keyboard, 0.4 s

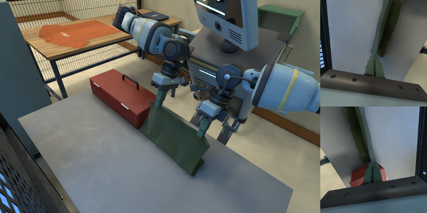R 25 444 526, -23 94 -24, -66 -33 -68, 2. L 168 446 388, -24 95 -22, 65 32 68, 2. Base. Camera 610, 4 66 75, 100 -7 0

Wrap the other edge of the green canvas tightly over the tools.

R> d52 f49 w54 i6 l6 x2 L> d52 f47 w52 i6 l6 x2
